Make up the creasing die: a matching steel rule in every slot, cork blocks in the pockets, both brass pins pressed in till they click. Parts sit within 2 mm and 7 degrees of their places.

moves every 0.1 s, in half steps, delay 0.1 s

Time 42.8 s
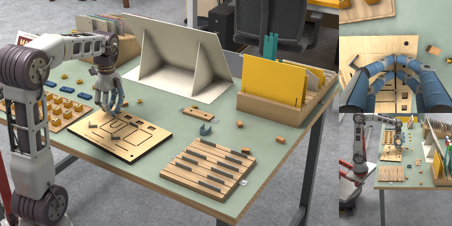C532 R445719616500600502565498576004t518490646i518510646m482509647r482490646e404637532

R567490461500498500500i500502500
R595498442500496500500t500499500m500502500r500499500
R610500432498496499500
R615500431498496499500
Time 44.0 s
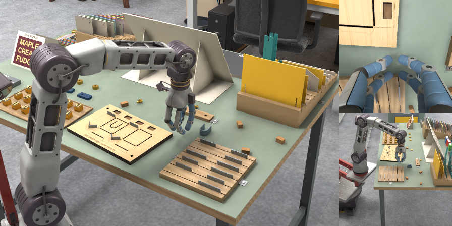C532 R509716579500600501558499581009t518488646i518513646m482513647r482487646e426640536

R579502452498496499500
R549502472
R522502489
R506500497
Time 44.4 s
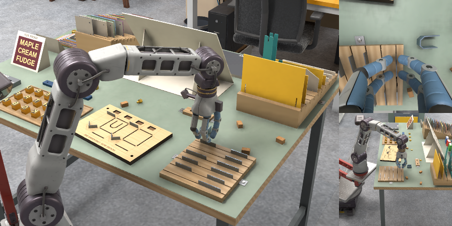C532 R526716568499600501556500583009t518487646i518513646m482513647r482487646e438644536

hold
hold
hold
R500508500
R502516501
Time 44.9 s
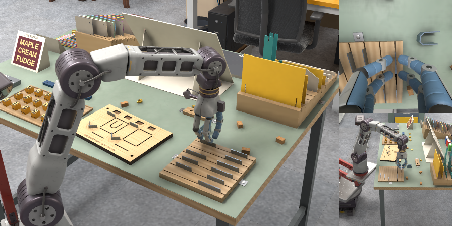C532 R527716568500600500556500583009t518487646i518513646m482513647r482487646e438645536

R502522501
R500520500
R500516500
R500512500t500501500i500499500m500498500r500501500
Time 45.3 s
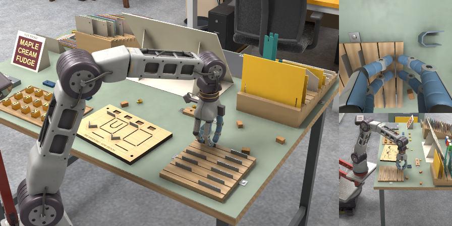C532 R527720568500600500556500583009t518487646i518513646m482513647r482487646e439645537

Rt500504500i500496500m500495500r500504500
hold
Rt500504500i500496500m500495500r500504500
Rt500504500i500496500m500494499r500505500
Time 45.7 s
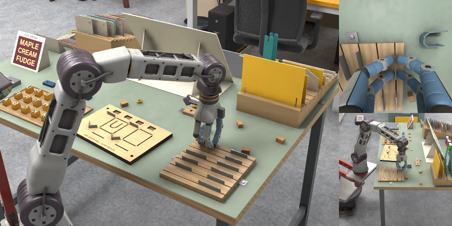C532 R527722568500600500556500583004t518490646i518510646m482510647r482490646e439645537

Rt500504500i500496500
Rt500499500i500495500m500499500r500502500
Rt500503499i500496498m500495498r500504498
Rt500506496i500491495m500490495r500509495
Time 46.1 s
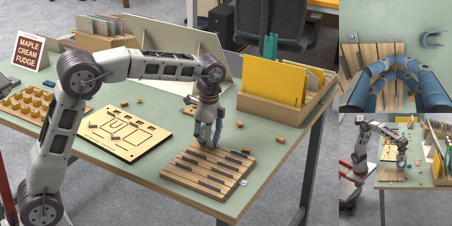C532 R527722568500600500556500583000t518492647i518507647m482508647r482492647e439645537

Rt500510495i500489494m500485493r500513493
R500498500m500486493
R500490500
R500480500
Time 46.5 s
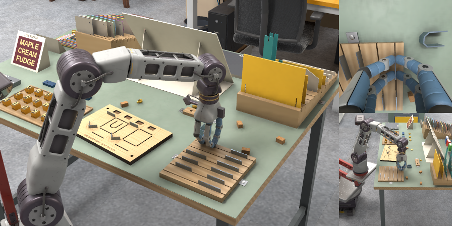C532 R527721568500600500556500583000t518493646i518507646m482506646r482493646e439645537

R500472500i500489495
R500468500
R500478500
hold
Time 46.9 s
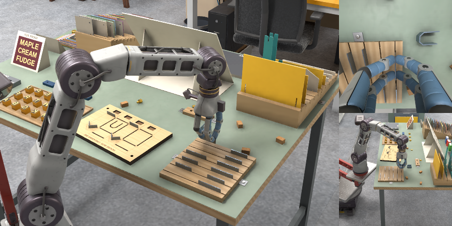C532 R527715568500600500556500583000t518493646i518507646m482506646r482493646e438645536

hold
R482494508
R461488517
R423490533500504500500
